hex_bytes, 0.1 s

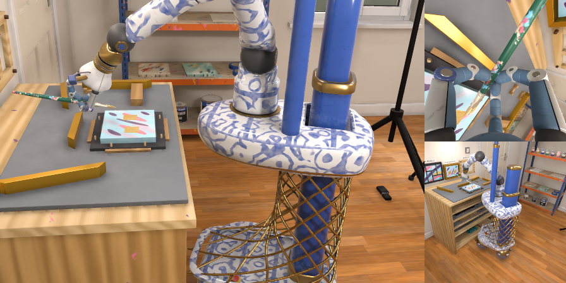R -357 488 1240, -55 80 24, -31 -46 83, 6, tips 0 -16 131, 7 4 131, -7 5 130. Base. Camera 1391, 2 43 90, 100 -3 0

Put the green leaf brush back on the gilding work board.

84587E8718DA836667FFF800800800800800800800800800800800800
